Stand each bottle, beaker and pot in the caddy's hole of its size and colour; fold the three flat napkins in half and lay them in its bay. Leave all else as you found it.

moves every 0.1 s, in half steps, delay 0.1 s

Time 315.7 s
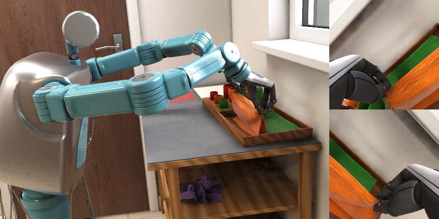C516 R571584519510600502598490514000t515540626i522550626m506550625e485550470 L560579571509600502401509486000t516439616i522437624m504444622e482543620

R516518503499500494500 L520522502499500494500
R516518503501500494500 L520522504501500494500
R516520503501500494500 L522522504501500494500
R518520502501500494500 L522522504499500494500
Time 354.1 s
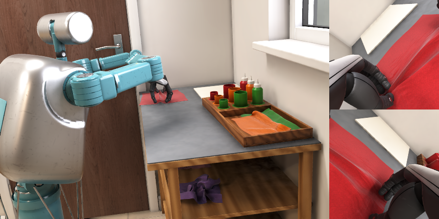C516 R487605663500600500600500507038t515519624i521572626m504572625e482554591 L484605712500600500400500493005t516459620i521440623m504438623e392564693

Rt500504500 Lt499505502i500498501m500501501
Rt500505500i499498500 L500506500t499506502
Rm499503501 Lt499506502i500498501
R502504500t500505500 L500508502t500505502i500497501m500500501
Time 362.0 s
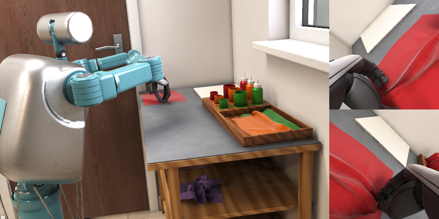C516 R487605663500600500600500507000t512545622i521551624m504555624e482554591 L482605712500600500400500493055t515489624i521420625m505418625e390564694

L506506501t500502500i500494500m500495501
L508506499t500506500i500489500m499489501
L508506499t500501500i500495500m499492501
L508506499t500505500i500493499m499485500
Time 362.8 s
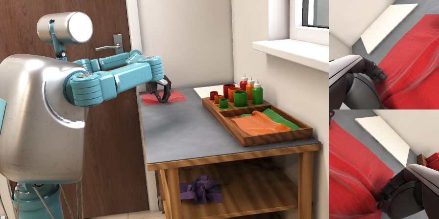C516 R487605663500600500600500507000t512545622i521551624m504555624e482554591 L484605712500600500400500493076t515497624i521408625m504405625e392564693

L508508501t500502500i500499500m500491500
Lt500507500i500494500m500487499
L506506499t500503500i500498500m500491500
L508506499t500508499i500494500m500489499
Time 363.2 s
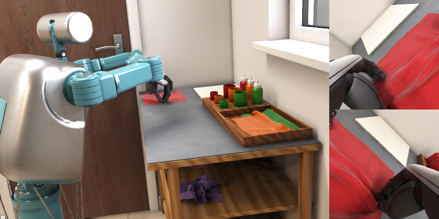C516 R487605663500600500600500507000t512545622i521551624m504555624e482554591 L486605712500600500400500493088t515502625i521404625m504395624e394564692

L506506499t501506499i500497500m500495500
L506508499t501508498i500495500m500493499
L506506501t501503500m500496500
L506506501t500503500i500495499m500493500
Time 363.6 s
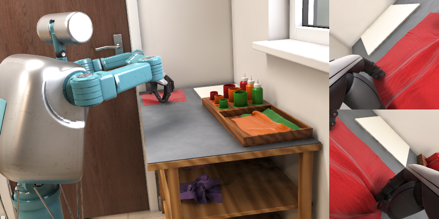C516 R487605663500600500600500507000t512545622i521551624m504555624e482554591 L487605712500600500400500493096t515510623i521398625m504393624e395564692

L506508499t500498501i500498499m500497500
L506508499t500501500i500496499m499493500
L506508499m499494500
L506508499
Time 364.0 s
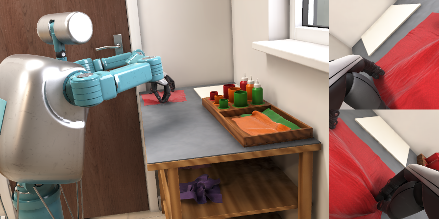C516 R487605663500600500600500507000t512545622i521551624m504555624e482554591 L488605712501600500400501493096t515511623i522394624m504391625e396564691

Lm500496499
Li500501500m500496499
Lm500497500
Lm500498500
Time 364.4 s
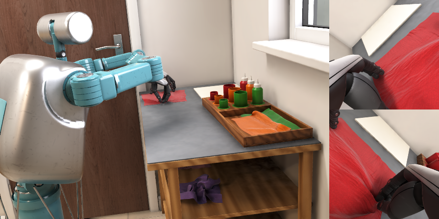C516 R487605663500600500600500507000t512545622i521551624m504555624e482554591 L488605712501600500400501493096t515512623i521395624m504391625e396564691

hold
Lm500498500
L500506500m500499500
R500500502 L500498500
R500498500 L500492498501500506500t500497501i500508501m500504500
R500494500 L500486498t500492501i500514501m500511500
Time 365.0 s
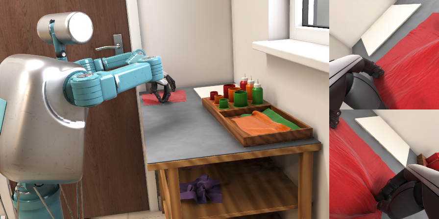C516 R487605663499600500600501507000t512545622i521551624m504555624e482554591 L488604712499600500400499493096t515511624i521400625m504393625e397563690

R502494500 L500484498t500489501i500515501m500514500
R502494500 L500490500t500488500i500513500m500512500
R500494500 L502494498t499489500i500513500m500512500
R500494500 Lt499488500i500513500m500512500
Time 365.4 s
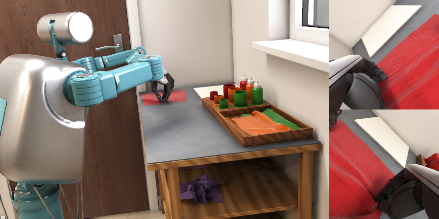C516 R487603663499600500600501507000t512545622i521551624m504555624e482554591 L488602712498600500400498493071t515497624i521415625m504408625e398561690

R500494500 Lt500487500i500507500m500512500
R500494500 Lt500488500i500505500m500512500
R500494500 L500502498t500501500i500501500m500501500
R500496500 Lt501493499i500509499m500502499
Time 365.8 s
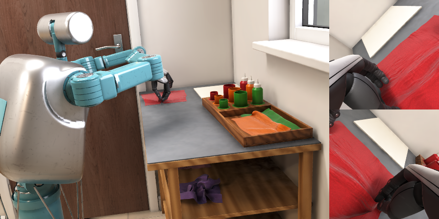C516 R487602663499600500600501507000t512545622i521551624m504555624e482553591 L488602712498600500400498493050t515486625i521424625m504420625e398561690

R500496500 L498500498t500499500i500502500m500503500
R500494502 Lt500496500
R500494500 L500500498t500498500m500504500
R500494500 Lt500491499i499505500
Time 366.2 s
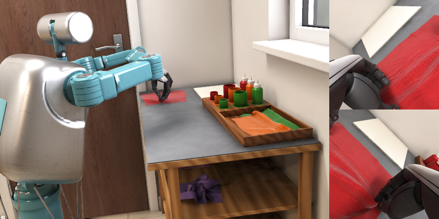C516 R487601663499600500600501507000t512545622i521551624m504555625e482552591 L488602712498600500400498493042t515482624i521426625m504424625e397561690

R500494500 Lt501480496i499512498m500505499
Lt500497500i500502500m500502500
Lt500506501i500494500m500500501
L500502500
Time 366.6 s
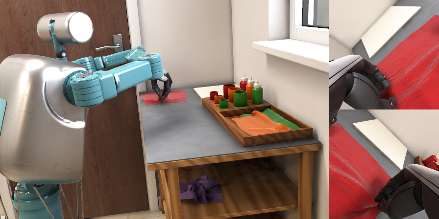C516 R487600663499600500600501507000t512545622i521551624m504555625e482552591 L488602711498600500400498493031t515474624i521430625m504427625e397561690

L500504500
L500506500
L500506500
L500508500t500501500
